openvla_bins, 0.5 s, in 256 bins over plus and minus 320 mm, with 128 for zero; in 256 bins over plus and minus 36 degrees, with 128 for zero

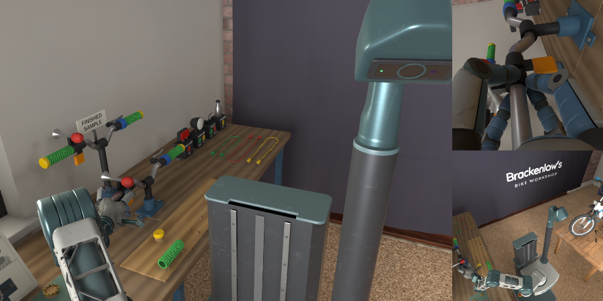R -341 156 1184, 2 -33 94, -78 59 22, 18, tips 0 -26 157, 9 0 158, 0 11 158, -33 0 157. Base. Camera 1570, -2 -91 -42

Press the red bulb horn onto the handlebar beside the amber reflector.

129 127 131 128 128 128 5 128 129 128 127 128 127 128 127 127 129 128 128 128 128 128
